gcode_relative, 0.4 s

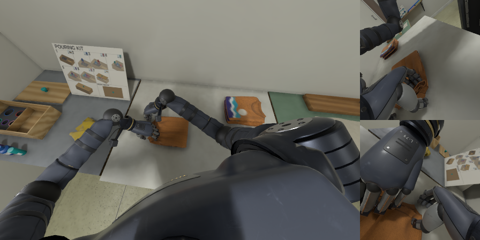R 500 -41 24, -3 -4 -100, 59 81 -5, 42, tips 15 17 124, 21 74 125, 4 74 125, -13 75 121, -28 77 109. L 397 22 23, -1 -2 -100, 45 89 -2, 43, tips 15 -20 124, 21 -79 125, 4 -77 125, -13 -75 122, -28 -77 109. Base. Head -25 60. Camera 110 -28 639, 45 -21 -87, -42 -91 0

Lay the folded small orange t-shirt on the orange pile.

T1 G91 G1 X-0.4 Y1.6 Z6.8 A-0.9 B0.5 C0.8 S44.1
T1 M100 (thumb) -0.7 2.2 0.0
T2 G91 G1 X1.4 Y0.2 Z8.6 A-0.5 B0.2 C-0.8 S46.9
T2 M100 (index) 0.0 1.0 1.0
T2 M100 (middle) 0.0 1.6 -0.1
